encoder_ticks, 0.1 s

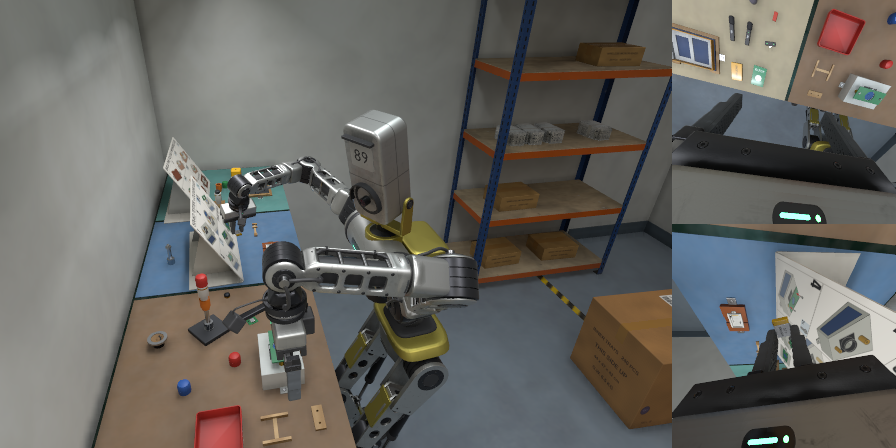R joints 116 72 -107 107 79 -100 -74, 422 -423 203, 11 -34 -93, 96 28 1, 19. L joints -4 135 14 84 135 -100 6, 365 415 397, 0 0 -100, 0 -100 0, 110. Torso joints 376. Base. Camera 430 965 991, -22 -84 -49, -97 25 2
3363,2864,827,3268,2949,906,1206,19,2002,3585,2208,3007,3580,910,2115,110,376,0,0,2048

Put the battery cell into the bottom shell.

3363,2864,827,3268,2949,905,1207,13,2004,3584,2208,3008,3580,910,2116,110,376,0,0,1970
